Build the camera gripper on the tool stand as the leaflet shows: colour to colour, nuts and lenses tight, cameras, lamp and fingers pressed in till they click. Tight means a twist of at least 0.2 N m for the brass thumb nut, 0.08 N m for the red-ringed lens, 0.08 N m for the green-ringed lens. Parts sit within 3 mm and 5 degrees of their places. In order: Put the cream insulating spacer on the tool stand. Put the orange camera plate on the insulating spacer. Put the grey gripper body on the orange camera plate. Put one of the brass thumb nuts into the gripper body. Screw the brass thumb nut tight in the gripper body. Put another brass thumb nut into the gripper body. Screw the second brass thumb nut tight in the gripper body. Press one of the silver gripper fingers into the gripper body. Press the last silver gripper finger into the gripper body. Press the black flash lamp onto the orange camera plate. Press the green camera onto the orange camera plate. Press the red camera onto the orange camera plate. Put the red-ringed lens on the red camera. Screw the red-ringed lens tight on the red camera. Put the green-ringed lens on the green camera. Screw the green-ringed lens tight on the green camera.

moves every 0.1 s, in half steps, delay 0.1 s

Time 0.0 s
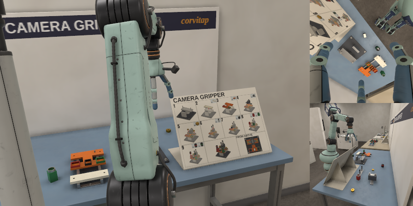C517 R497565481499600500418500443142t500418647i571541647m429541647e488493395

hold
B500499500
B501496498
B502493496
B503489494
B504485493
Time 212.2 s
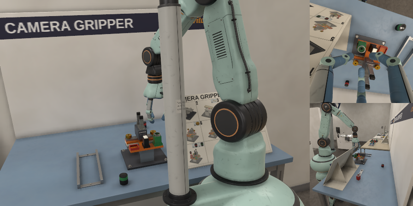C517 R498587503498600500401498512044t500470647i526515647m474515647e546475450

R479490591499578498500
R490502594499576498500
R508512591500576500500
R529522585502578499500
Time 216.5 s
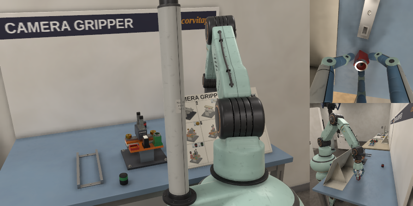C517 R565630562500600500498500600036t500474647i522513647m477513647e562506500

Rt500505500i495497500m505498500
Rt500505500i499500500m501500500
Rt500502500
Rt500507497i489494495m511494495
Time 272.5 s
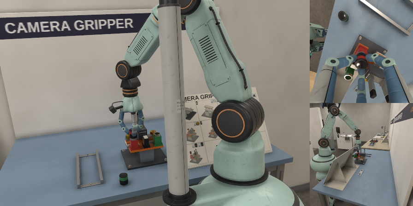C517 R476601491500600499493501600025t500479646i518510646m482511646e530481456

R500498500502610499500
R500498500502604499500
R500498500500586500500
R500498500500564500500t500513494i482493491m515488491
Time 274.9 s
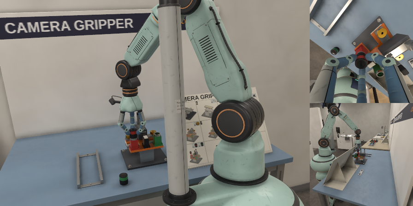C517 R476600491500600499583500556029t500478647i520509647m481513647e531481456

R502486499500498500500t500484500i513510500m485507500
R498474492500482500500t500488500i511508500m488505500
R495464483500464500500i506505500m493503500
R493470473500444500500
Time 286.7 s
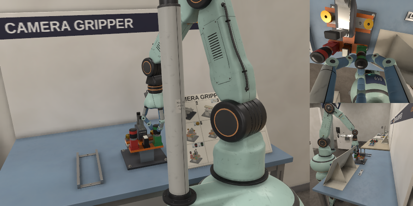C517 R500600499500600499597500474025t500479646i517511646m482510646e542477454

R500498500500560500500
hold
hold
R500496500500500500500
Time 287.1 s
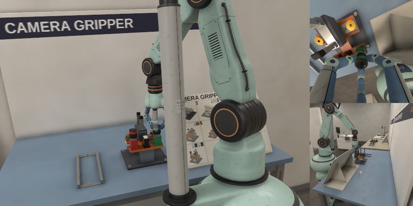C517 R500600499500600499581500441025t500479646i517511646m482510646e542477454

Rt500511495i486491493m515491493
R500498500500496500500t500504499i495497498m505497498
R500498500500490500500t500499500i501501500m499500500
R500498500500476500500t500497500i503501500m497501500
R500500500500458500500
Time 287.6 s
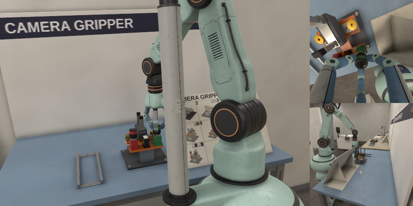C517 R500600499500600499586500449029t500477646i519512646m480510647e542477454

R500500500500430500500
R500500500500406500500
R500500500500398500500t500499500i501501500m499502500
R500500500500396500500i502501500
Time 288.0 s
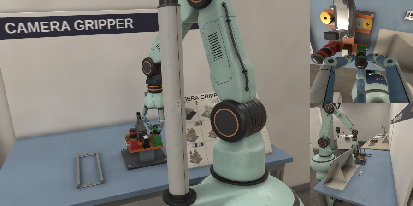C517 R500600499500600499599500511032t500476646i521512646m479511647e542477454

R500500500498396501500t500499501m499502500
R500500500498394501500m499501500
R500500500500396500500
R500500500501396502500t500499500
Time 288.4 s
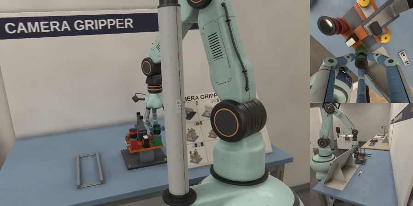C517 R500600499500600499563500578035t500475647i522513646m478513647e542477454

R500500500498396501500
R500500500498396501500
R498500501500396500500
R500500500500394500500
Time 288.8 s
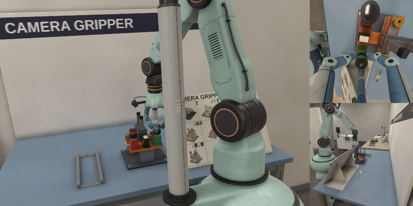C517 R499600499500600499488501599036t500474647i522513646m478513647e542477454

R500500500500396500500
R500500500498396501500
R500500500498396501500
R500500500500394500500
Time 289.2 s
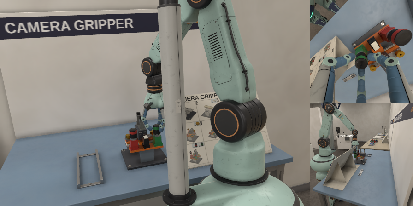C517 R499600499500600499421501562036t500474647i522513646m478513647e542477454

R500500500501396502500
R500500500500396500500
R500500500500396500500
R500500500498394501500
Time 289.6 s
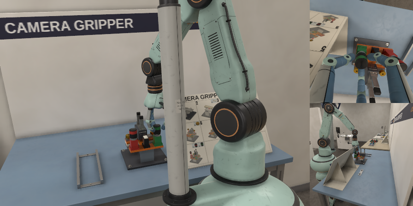C517 R499600499500600500401500487036t500474647i522513646m478513647e542477454

R500500500498396501500
R500500500500402500500
R500500500500440500500
R500500500500480500500
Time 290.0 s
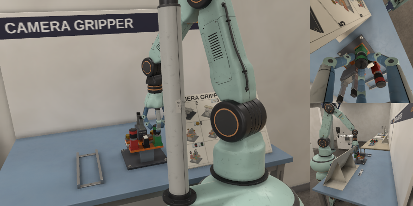C517 R499600499500600499429499430036t500474647i522513646m478513647e542477454

hold
hold
R500500500500504500500t500505500i497498501m505497500
R500500500500510500500
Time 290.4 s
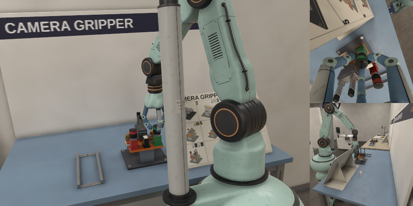C517 R499600499500600499429499430034t500475647i522513646m478513647e542477454

R500500500500524500500t500505500i496498500
R500500500500542500500t500505500i495497500m505497500
R500500500500570500500t500501499i498499499m502499499
R500500500502594499500t500507497i491495496m509494496
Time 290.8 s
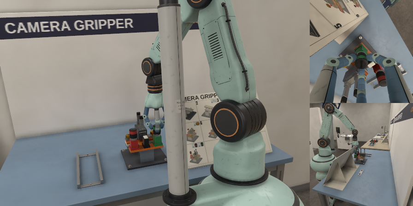C517 R499600499500600499410499457028t500478647i520511648m482511648e542477454

R500500500502602499500t500513494i483491491m516490491
R500500500500604500500t500517492i478488488m521487487
R500500500500606500500i479489488
R500500500500606500500
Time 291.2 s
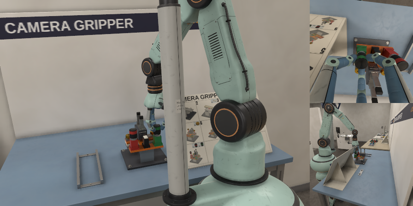C517 R499600499500600500406500533025t500479646i518510646m483510646e542477454

R500498500500604500500m519488488
R500498500500606500500
R500498500500604500500
R500498500500606500500
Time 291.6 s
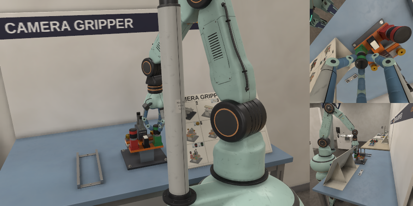C517 R500600499500600499458501591025t500479646i518510646m483510646e542477454

R500498500500604500500
R500498500500604500500
R500498500500604500500
R500498500501606498500
